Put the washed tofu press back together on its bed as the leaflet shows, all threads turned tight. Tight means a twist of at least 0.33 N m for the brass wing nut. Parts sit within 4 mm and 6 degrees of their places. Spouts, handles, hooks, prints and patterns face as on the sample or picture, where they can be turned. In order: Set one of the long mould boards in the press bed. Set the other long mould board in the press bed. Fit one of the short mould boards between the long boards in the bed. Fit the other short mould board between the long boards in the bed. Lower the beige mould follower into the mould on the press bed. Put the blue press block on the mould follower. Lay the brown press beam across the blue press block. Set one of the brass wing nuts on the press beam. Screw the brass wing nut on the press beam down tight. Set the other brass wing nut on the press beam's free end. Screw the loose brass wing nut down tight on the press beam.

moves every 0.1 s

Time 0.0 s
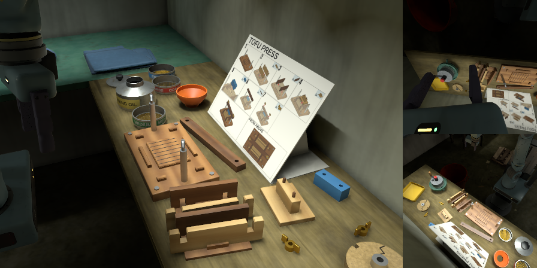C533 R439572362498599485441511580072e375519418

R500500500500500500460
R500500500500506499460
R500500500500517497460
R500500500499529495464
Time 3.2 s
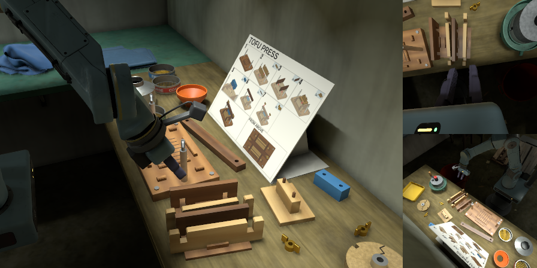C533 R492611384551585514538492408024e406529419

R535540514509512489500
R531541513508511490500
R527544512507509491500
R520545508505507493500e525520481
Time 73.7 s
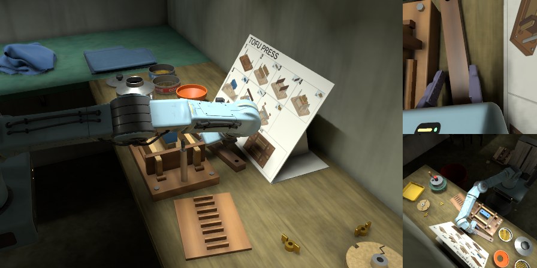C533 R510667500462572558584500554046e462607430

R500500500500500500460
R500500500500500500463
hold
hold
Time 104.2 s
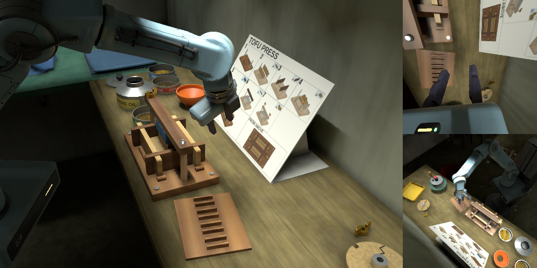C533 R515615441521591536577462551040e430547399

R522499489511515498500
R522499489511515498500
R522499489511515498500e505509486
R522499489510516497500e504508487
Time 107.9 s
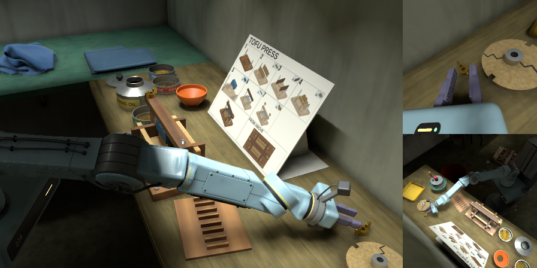C533 R587656399594535492492500400025e462613398

R504508500500502500500
R508515501500503500500
R508517504500502500500
R504512504
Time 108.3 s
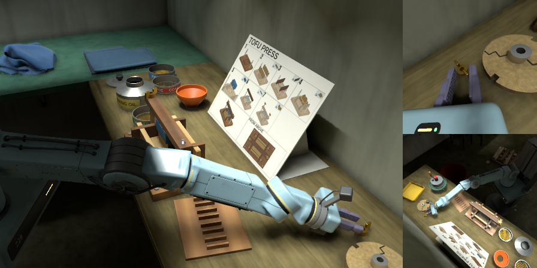C533 R589661399593535490489500401025e463621405

R501508503
R500505503
R500501501
hold
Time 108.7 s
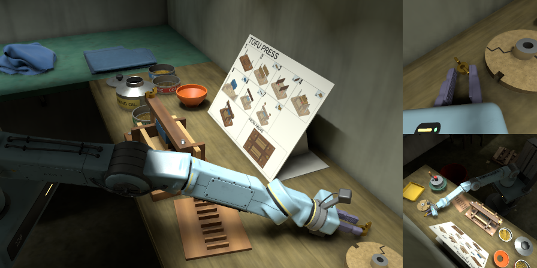C533 R590663400593534490489500401025e463624406

hold
R500500500500500500475
hold
hold
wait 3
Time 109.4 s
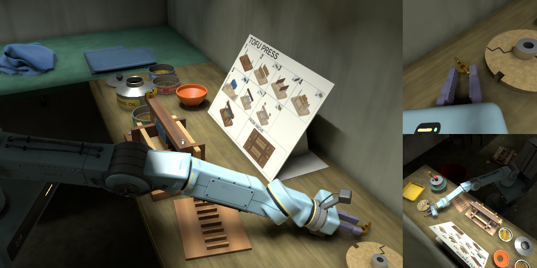C533 R590663400593534490489500401019e463624407

hold
hold
hold
hold
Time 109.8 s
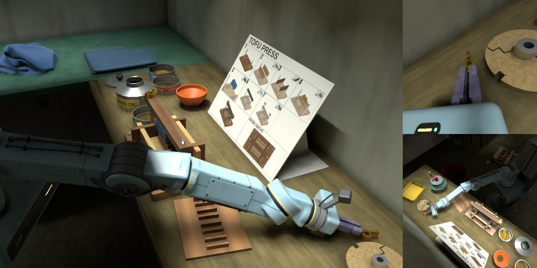C533 R590663400593534490489500401005e463624407

hold
hold
R496496501
R492490504
R486488509e498464484
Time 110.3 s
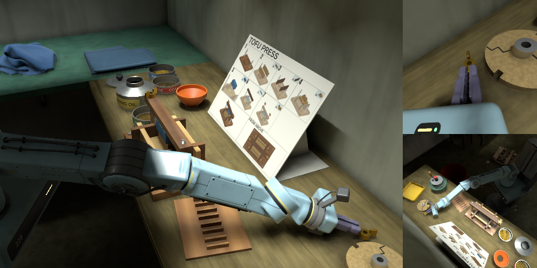C533 R588661401593534489489500401005e463618403

R481493515e495466482
R477496516e495471481
R474498517e494474484
R468502522501500499500
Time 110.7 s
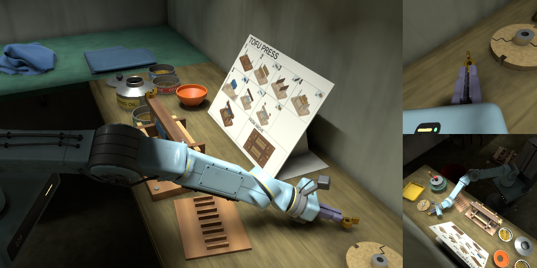C533 R578659408593534489489500401005e460604395

R470506520
R480510513
R491511506
R497508502
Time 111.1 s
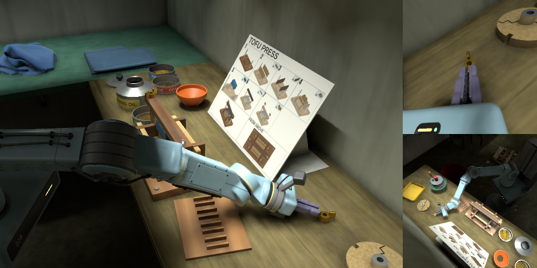C533 R569663414594534490489501401005e459601391

hold
hold
hold
hold
R500500499500500500511
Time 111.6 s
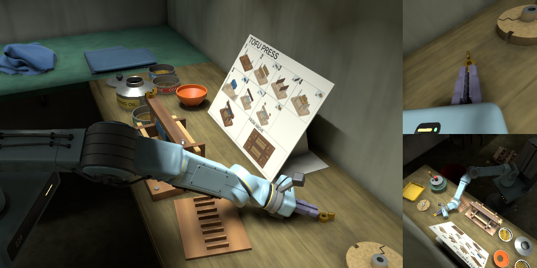C533 R569664414594534490489501401005e459602391

R500499498
R500495498
R500490498
R501481499500499502500
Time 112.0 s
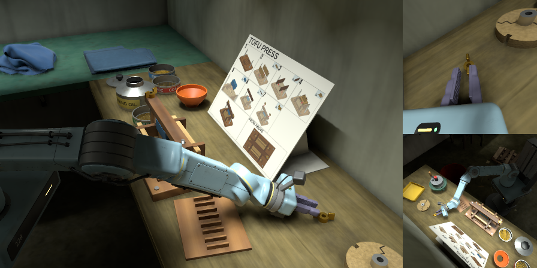C533 R569661413594534490489501401017e458600391

R502475498500498506500
R503480497499496511500
R505488496500495513521
R504494497500496511500
